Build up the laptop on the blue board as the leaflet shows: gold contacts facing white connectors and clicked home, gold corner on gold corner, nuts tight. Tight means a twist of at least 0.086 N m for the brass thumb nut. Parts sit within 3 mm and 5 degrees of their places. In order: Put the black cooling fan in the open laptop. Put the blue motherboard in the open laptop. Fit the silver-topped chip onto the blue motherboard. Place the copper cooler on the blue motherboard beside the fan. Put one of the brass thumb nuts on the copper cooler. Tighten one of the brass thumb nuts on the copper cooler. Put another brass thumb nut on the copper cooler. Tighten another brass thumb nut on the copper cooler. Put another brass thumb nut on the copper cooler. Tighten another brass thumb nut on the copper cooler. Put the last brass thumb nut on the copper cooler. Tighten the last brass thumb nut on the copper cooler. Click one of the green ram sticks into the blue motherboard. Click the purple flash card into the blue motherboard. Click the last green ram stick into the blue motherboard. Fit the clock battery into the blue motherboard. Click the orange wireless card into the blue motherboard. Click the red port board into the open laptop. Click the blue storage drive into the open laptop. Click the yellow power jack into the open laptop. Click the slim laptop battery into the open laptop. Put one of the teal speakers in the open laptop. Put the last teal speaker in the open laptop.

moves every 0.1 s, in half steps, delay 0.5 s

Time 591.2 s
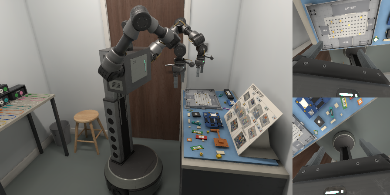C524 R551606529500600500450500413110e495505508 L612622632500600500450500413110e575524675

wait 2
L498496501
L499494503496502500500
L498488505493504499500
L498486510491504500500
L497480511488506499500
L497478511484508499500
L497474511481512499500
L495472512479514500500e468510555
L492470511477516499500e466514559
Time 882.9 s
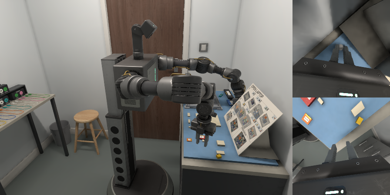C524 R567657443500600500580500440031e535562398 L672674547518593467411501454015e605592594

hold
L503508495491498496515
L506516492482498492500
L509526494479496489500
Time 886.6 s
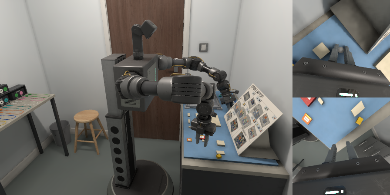C524 R567657443500600500580500440031e535562398 L655676555525585453412500453019e597596631

L500502500
hold
hold
L500502500502500500516
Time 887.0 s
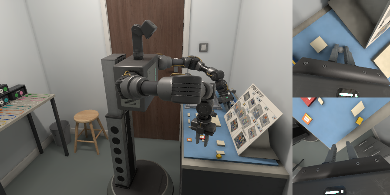C524 R567657443500600500580500440031e535562398 L653676556525585453412500453019e596596633

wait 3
L500498498502500501500
L500488498507500504500
L500482500517500510500
L499482502531500517500
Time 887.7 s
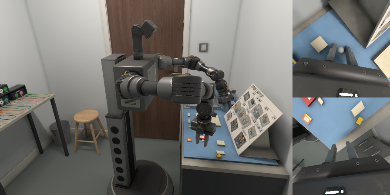C524 R567657443500600500580500440031e535562398 L653676557525585454412501453034e596596633

L499488502543500525500
L499488502550500527500
L499486504547500524500
L497488505540500519500
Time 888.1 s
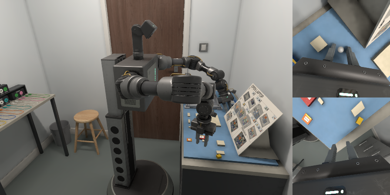C524 R567657443500600500580500440031e535562398 L652675556524586455412500453035e597595631

L497490505528500514500
L499494502516500508500e505484437
L499496502507500504500
hold
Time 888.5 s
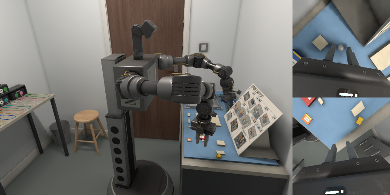C524 R567657443500600500580500440031e535562398 L652672557509598482412500453035e604585607

hold
L500500500502500500500
hold
hold
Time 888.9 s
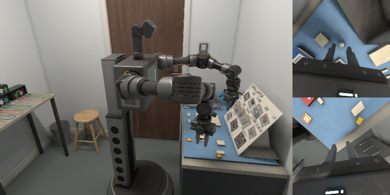C524 R567657443500600500580500440031e535562398 L652670558500600499412500453035e605582593

hold
hold
L500516502
L500530502
